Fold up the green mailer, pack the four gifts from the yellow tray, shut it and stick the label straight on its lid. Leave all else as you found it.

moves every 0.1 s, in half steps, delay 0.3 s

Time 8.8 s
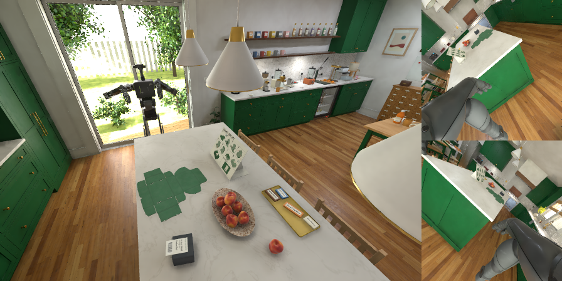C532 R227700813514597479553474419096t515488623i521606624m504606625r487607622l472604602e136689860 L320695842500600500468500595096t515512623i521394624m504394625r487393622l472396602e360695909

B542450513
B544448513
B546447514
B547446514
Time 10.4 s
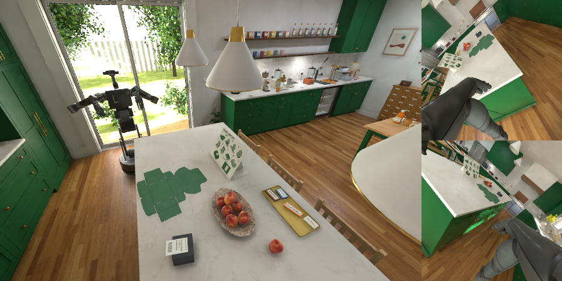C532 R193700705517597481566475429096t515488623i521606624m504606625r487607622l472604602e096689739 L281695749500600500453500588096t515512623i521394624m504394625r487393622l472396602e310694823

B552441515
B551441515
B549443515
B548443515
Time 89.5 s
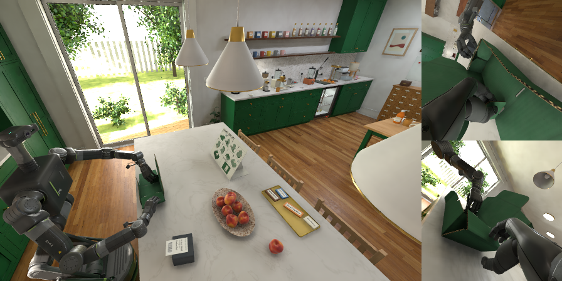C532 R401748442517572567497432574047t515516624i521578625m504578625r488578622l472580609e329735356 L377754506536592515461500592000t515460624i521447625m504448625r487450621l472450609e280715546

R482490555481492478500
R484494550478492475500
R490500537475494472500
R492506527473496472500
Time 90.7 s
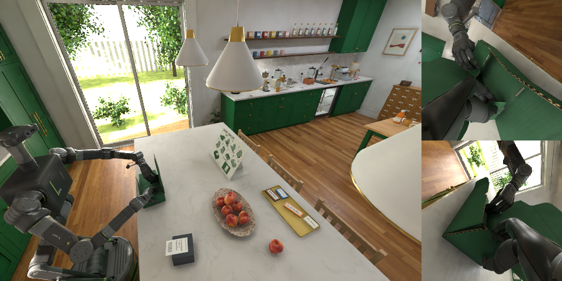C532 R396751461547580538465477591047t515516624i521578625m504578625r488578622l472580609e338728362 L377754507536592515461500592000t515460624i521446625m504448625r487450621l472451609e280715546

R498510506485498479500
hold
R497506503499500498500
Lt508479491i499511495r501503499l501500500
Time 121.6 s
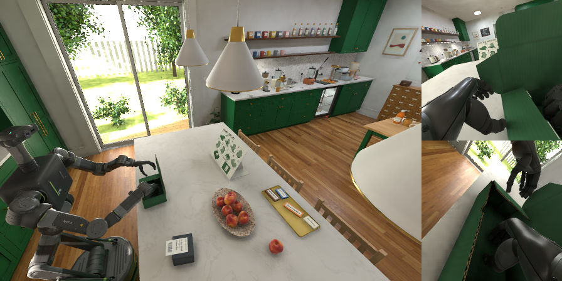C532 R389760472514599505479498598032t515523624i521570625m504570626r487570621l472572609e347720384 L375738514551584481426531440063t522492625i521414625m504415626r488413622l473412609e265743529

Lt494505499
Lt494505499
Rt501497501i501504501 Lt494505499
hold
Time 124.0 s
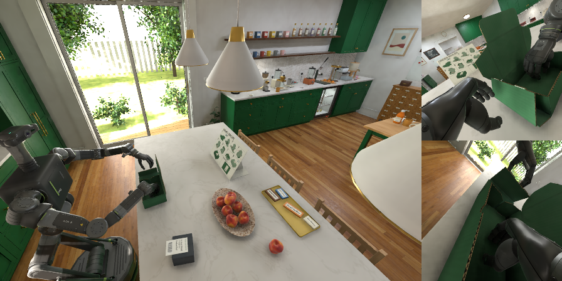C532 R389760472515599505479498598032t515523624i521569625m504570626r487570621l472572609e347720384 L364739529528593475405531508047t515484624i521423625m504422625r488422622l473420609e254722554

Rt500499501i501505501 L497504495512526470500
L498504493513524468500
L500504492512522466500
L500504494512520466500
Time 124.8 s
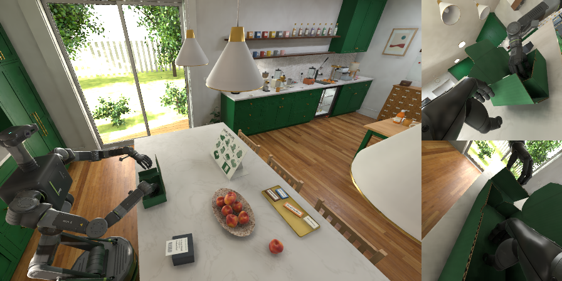C532 R389760472515599504479499598031t515524625i521570626m504570626r487570621l472572609e347719384 L364740528553582478431557545047t515484624i521423625m504422625r488422622l473420609e248726553

L501500496500500500500
hold
L501502496
L511520484495508495500
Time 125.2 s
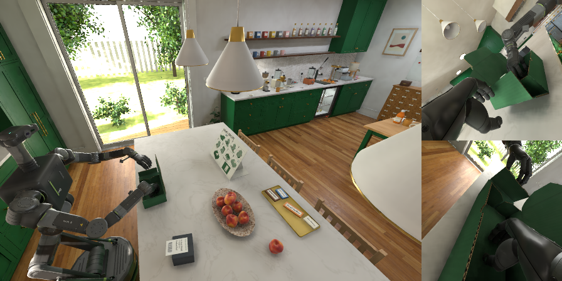C532 R389760472515599505479498598032t515523624i521570625m504570626r487570621l472572609e347720384 L364740528559577477440561551047t515484624i521423625m504422625r488422622l473420609e247730550

L523542469491514489500
Rt501499500i502505501 L531544457491516487500
L532526453495512488500
L530506450500510492500e531512478
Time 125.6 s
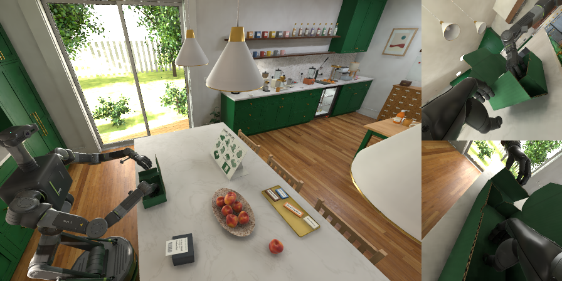C532 R389760472515599505479498598032t515523624i521570625m504570626r487570621l472572609e347720384 L365742526560575474443564552047t515484624i521423625m504422625r488422622l473420609e248731548

Rt500499500 L529496448504508493500e530502488
L529486448512508495500e532494497
L529486448518508497500
Ri501504501 L528488452527508499500i501500500
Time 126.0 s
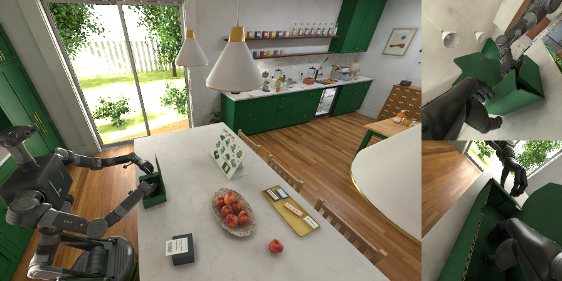C532 R389760472515599505479498598032t516523624i522570625m504570626r487570621l472572609e347720384 L371747517563570466452569554047t515484624i521422625m504422625r488422622l473420609e254738540

L527494456534506499500
Ri500504501 L522500467537504500500
L515506475539504501500
Rt499500501 L511510484541502501500t500498500
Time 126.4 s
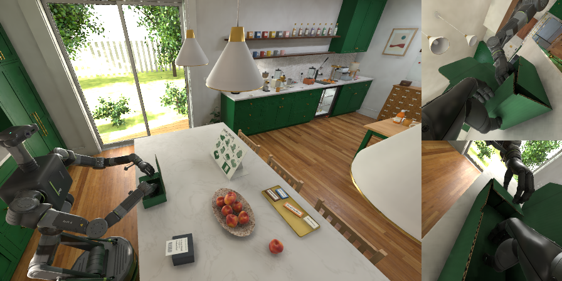C532 R389760472515599505480498598032t516523624i522570625m504570626r487570621l472572609e347720384 L376745508563573473456562565048t515485625i521422625m504422625r488422622l473420609e261736540

L510514488543502504500
L508516492541500503500t500498500
L507518491541500501500
L507520491542500497500i499500501
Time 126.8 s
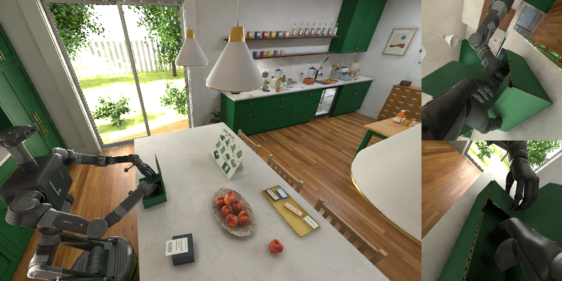C532 R389760472515599505479498598032t515524624i521570625m504570626r487570621l472572609e347720384 L379746504562578492458542580048t515485625i522422625m504422625r488422622l473420609e266731542

Ri501503500 L507520491543502495500
Rt500498500 L508520494541502495500t500498499i499501500
L507520496539502494500
L505514497526500497500
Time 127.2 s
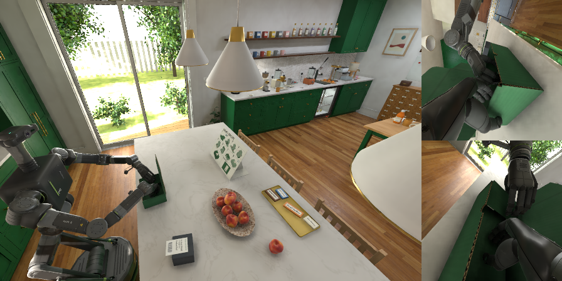C532 R389760472515599504480499598031t515524625i521571626m504570626r487570621l472572609e347719384 L380750504562577513458519589047t515484625i521422626m504422625r488422622l473420609e270729543

Rt500498500i501502501 L503506497513500499500
L502500499i501500500
Ri501502501
Ri501502501
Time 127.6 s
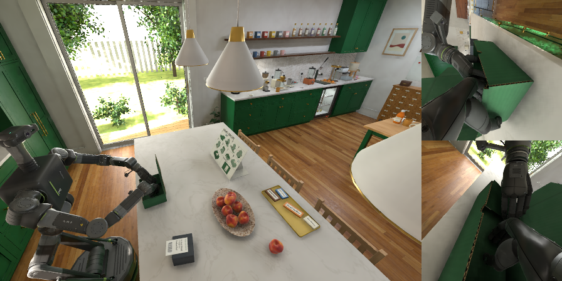C532 R389760472515599504480499598031t515524624i521571625m504570626r487570621l472572609e347719384 L381753504564571529459501591046t515484624i520423625m504422625r488422622l473420609e272729542

L500500500t500501501m500505500r500505500l499504500
L499500504501500498500
L498500508m500505500r500505500l500505500
L498500508501500496500m500505500r500505500l500505500
L496500507m500505500r500505500l500505500
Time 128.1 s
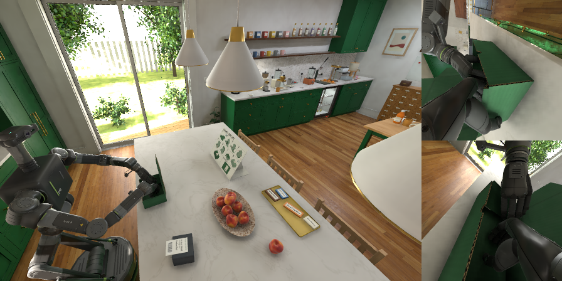C532 R389760472515599505479498598032t515523624i521570625m504570626r487570621l472572609e347720384 L381753504564571529459500591046t515484624i521422625m504423625r488423622l473421609e272729541

L496500507503500497500m500505500r500505500l500505500
L497500510i500501500m500505500r500505500l500505500
Rt500499501 L497500510t501492499i500504500m500502499r499500500l500501500
L497498510501500498500t501491499l500499500
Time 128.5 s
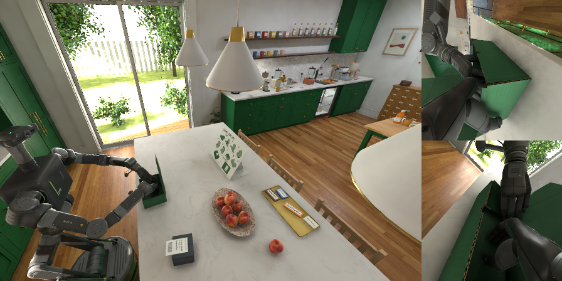C532 R389760472515599505479498598032t515523624i521570625m504570626r487570621l472572609e347720384 L381753505566570529459501591044t515485625i521421625m504429625r488429622l472427609e271729542

L497498512t501491499i500505500m500504499r500499500l500499500
Ri500501502 L497498512501500496500t500494499i500506499r500502500l500501500
Ri500501501 L497500512i500506499m500505499l500502500
L497500510502500499500t500496499i500506499m500506498r500503500l500503500
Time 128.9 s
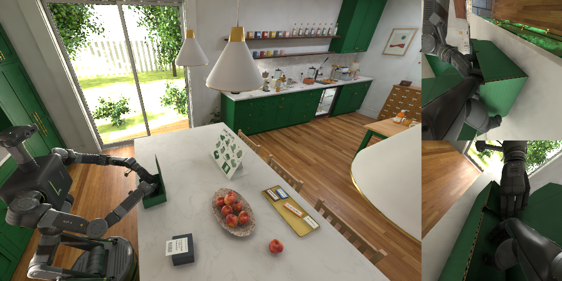C532 R389760472515599505479498598031t515524624i521571625m504570626r487570621l472572609e347720384 L380753506567568530459500591038t515479624i521422626m504431626r487432622l472430609e270729543

Lt500496499i500506499
L499498504t500495499i500506499m501506498l500502500
Lt500495499i499507499m501507498r500501500
L499500504t500495499i499507499r500501500l500501500
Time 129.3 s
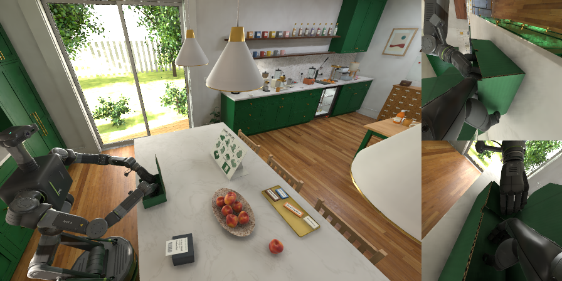C532 R389760472514599505479498598031t515524625i521570626m504570626r487570621l472572609e347720384 L380753507568567530459500591030t516473623i521425625m504432626r487434622l473432609e268729544

Ri501501500 L498508506t500495499i500508499m500507498r500501500l500501500
Rt501498500 L498514506t500495499i500508499m500508498r500502500l500502500
L498518506t501494499i500509499m500508498
L498522506t502493499m500508498
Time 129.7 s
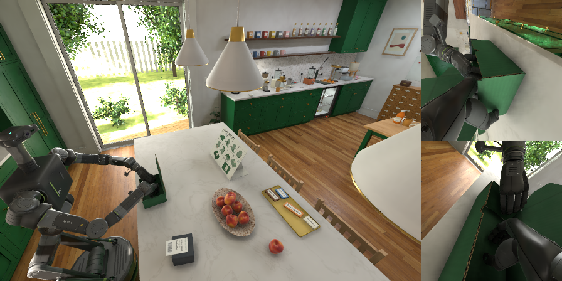C532 R389760472514599505479498598031t515524625i521570626m504570626r487570621l472572609e347720384 L380753507568567530459500591023t516468622i521427625m504433626r487436622l473434609e268729544

L498526506t502492498i500508499l500501500
L499530504t502491497m501507498
Rt501498500 L499532504t502488496i500508498m501509498r500503500l500503500
L499528502t503487496m501509498
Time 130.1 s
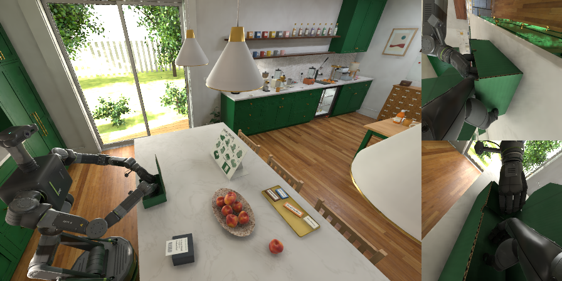C532 R389760472515599505479498598031t515524624i521571625m504570626r487570621l472572609e347720384 L380754507569566530460501591018t515466622i521431625m503435625r487438622l473435609e268729544

Ri501500501 L499528502t504486496i500507499
Rt501498500 Lt503486495i500508498m501509497r500502500l500501500
Lt504484495i500509498r500502500l500502500
Lt504483494i500509497m501510497r500502500
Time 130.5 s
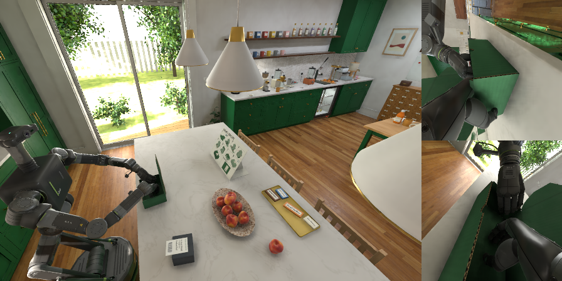C532 R389760472515599505479498598032t515524624i521570625m504570626r487570621l472572609e347720384 L380755508569566530459501591012t514464622i521435624m504438625r487440622l473438609e267730543

Ri501501500 Lt504481493i500509497r500504498l500502500
hold
Rt500500501 Lt505479492i500509497m500510497r501504499l500501500
L499524502
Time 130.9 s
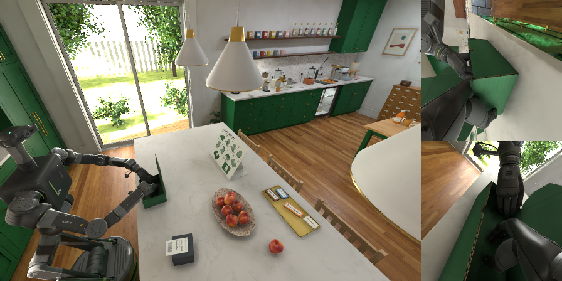C532 R389760472515599506480498598033t515522624i521570626m504570626r487570621l472572609e347720384 L379756508568567531458500591009t513464622i521438624m504440625r487441622l473440609e268730543

Rt500500501i501500500 L499526502t505477491i500510497m500510496r501503499
L499532504t505478491r500504498
Ri501499500 L499536504t505481493i499507498m501509497
L499542504t505484494i499505498m501508497r500503499
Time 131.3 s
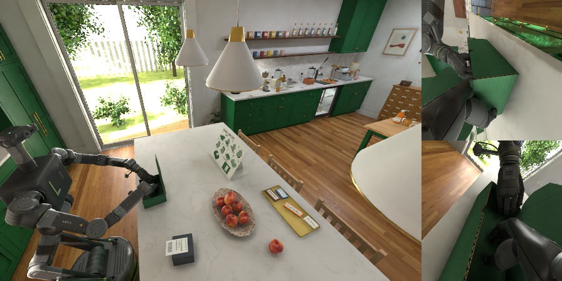C532 R389760472515599505480498598032t515523624i521571625m504570626r487570621l472572609e347720384 L379756508568567531458500591008t513464622i521440624m504441625r488442622l473441609e268730543

Rt501499500 L498546506t505486495i500504498m501507497r500502499
L498552506t505487496i500503499
Ri501498500 L498554506t505488496
Li500501500m500505498
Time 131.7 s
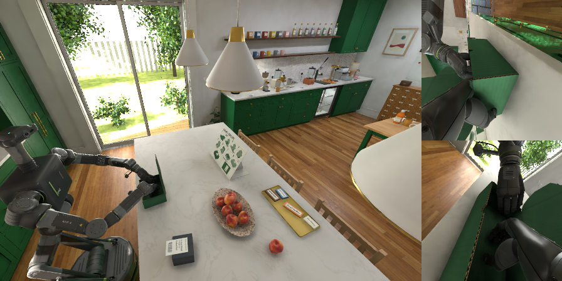C532 R389760472515599505480499598032t514524625i521571625m504570626r487570621l472572609e347720384 L379756508568567531458500591007t512464622i520441624m504442625r487443621l473441609e268730543

Lt505488497
Rt502499500 Lt505489497i500499500
Ri501497500 Lm500503499
hold
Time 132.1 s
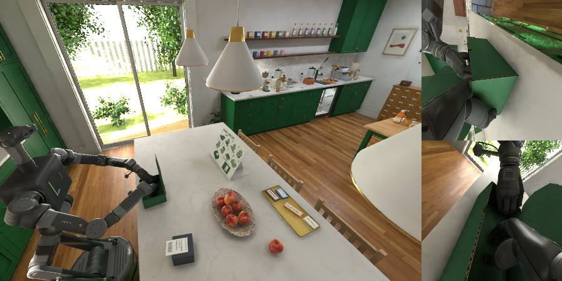C532 R389760472515599505480498598032t514524624i521571625m504570626r487570621l472572609e347720384 L379757507566568531457500590005t511464622i520443623m504444624r487444621l473441609e268730543

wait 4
R501482498 L498536508
R501444496e517470492 L498530506502504494500
R502408499i500497501 L499522504501502496500t505487497i500502500m500505499l500502500
R502400499501498498500t499501500i499501500 L499514502
